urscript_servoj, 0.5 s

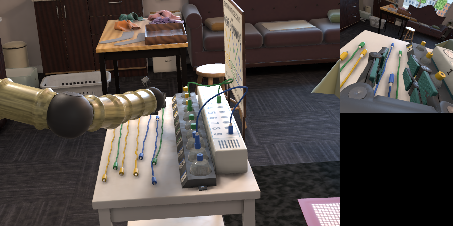R joints 77 41 85 91 -32 -18 106, 864 20 882, 32 89 -32, 94 -34 0, 44. Torso joints 623. Base. Camera 303 -1841 1515, 30 90 -33, 94 -33 -6
servoj([1.3355, 0.7084, 1.4922, 1.5926, -0.5538, -0.3186, 1.8505])
rq_move(155)
set_torso([0.623])
set_base([0.000, 0.000, 0.0000])

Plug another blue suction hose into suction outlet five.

servoj([1.2706, 0.6824, 1.5317, 1.5437, -0.5565, -0.3423, 1.8005])
rq_move(210)
